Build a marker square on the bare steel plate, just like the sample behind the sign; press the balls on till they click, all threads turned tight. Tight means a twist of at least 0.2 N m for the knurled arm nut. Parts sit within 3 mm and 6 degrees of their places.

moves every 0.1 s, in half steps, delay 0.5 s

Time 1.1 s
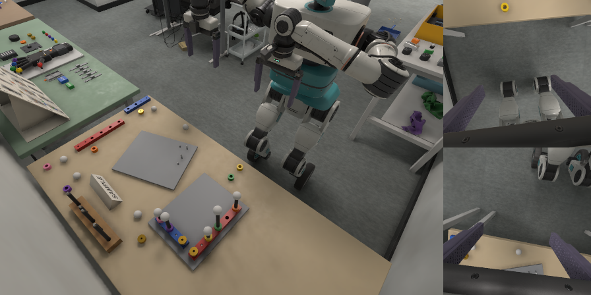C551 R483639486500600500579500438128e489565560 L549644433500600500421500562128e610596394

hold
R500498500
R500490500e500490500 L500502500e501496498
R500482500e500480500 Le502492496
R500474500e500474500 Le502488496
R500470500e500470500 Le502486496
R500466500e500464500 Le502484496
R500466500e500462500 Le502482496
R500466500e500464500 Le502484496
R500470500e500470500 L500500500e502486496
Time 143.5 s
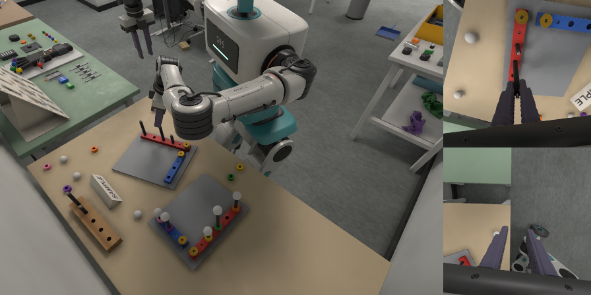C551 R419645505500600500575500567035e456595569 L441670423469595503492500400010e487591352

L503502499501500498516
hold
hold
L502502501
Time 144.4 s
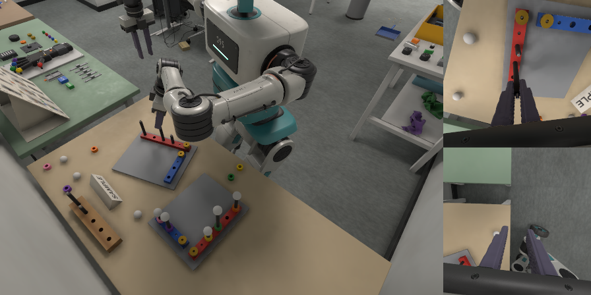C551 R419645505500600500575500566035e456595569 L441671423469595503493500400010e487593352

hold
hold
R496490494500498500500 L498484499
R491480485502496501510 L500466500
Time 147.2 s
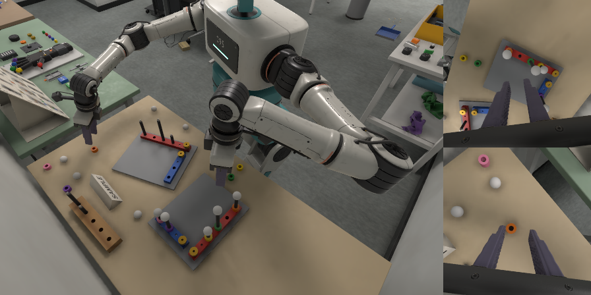C551 R372684416470595500499500600045e420614485 L505639340495600501486501401026e578593322

L500500500
hold
hold
hold
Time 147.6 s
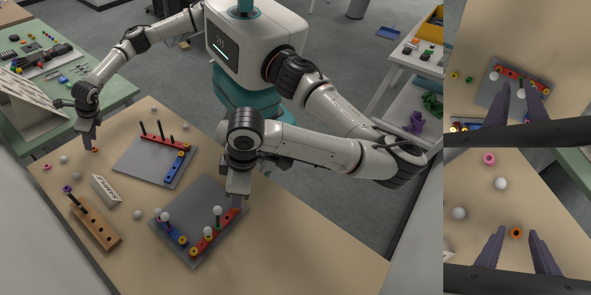C551 R371688414469595499497500600045e421616483 L513645329500600501486501401026e586595325

R497512501
R497526501
R500534500
R500534500
R500526500
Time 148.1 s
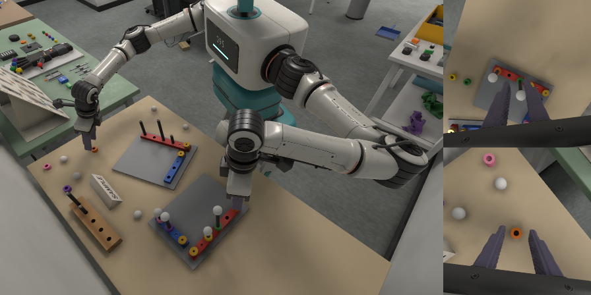C551 R371688414469595499497500600045e421616483 L513645329500600500486500401026e586595325

R500518500
R500510500
hold
hold
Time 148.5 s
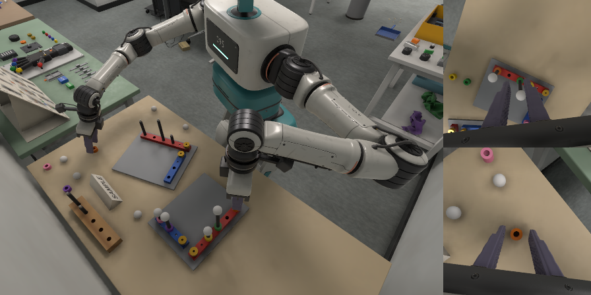C551 R370694414469595499497500600045e422618483 L513645329500600500486500401026e586595325

R498498499500500500475
hold
hold
hold
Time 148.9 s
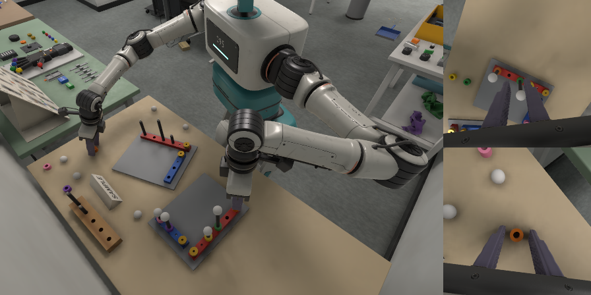C551 R370697414469595499497500600045e423620482 L513645329500600500486500401026e586595325

hold
hold
R502486501
R507468503
R526446509500498500500
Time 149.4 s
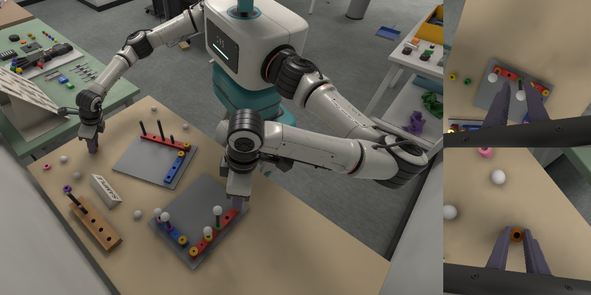C551 R370697414469595499497500600024e423620482 L513645329500600500486500401026e586595325

R551432518
R574424526501498498500
R591426531501498498500
R600430535501496498500
R604436537
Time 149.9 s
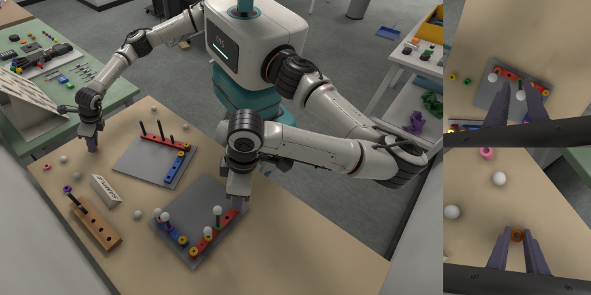C551 R371694414469595499497500600024e422619483 L513645329500600500486500401026e586595325

R607446536503498497500
R605454535503496499500
R593472532
R574490526501498498500e499492508
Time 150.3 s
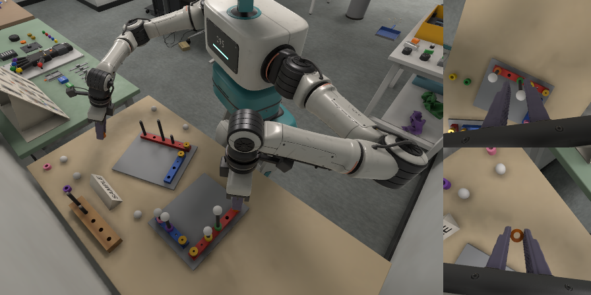C551 R386678419468595497495501600024e419613495 L513645329500600500486500401026e586595325

R547508517e498486505
R525516509e498490504
R510512502e499498502
R504506502501500498500e499498502
